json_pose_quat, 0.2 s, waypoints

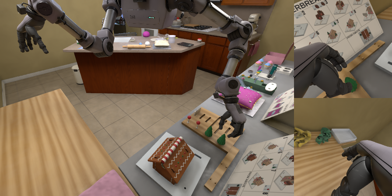R 550 -274 458, 9 2 -100, 23 -97 0, 96, tips 15 -12 123, 26 105 124, 5 106 125, -16 106 122, -40 102 103. L 266 563 107, 23 -16 -96, -57 -82 0, 37, tips 15 -20 124, 23 -73 126, 5 -73 125, -11 -40 66, -27 -38 59. Base. Camera 855 456 630, -71 -40 -57, -48 88 -1
{"right": {"position": [0.550, -0.274, 0.458], "rotation": [0.005, -0.992, -0.118, -0.044], "gripper": 0.096, "thumb": [0.015, -0.012, 0.123], "index": [0.026, 0.105, 0.124], "middle": [0.005, 0.106, 0.125], "ring": [-0.016, 0.106, 0.122], "little": [-0.040, 0.102, 0.103]}, "left": {"position": [0.266, 0.563, 0.107], "rotation": [0.043, 0.945, -0.295, 0.133], "gripper": 0.037, "thumb": [0.015, -0.020, 0.124], "index": [0.023, -0.073, 0.126], "middle": [0.005, -0.073, 0.125], "ring": [-0.011, -0.040, 0.066], "little": [-0.027, -0.038, 0.059]}, "base": [0.000, 0.000, 0.000]}

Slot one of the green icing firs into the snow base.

{"left": {"position": [0.267, 0.563, 0.095], "rotation": [0.044, 0.946, -0.292, 0.132], "gripper": 0.038}}
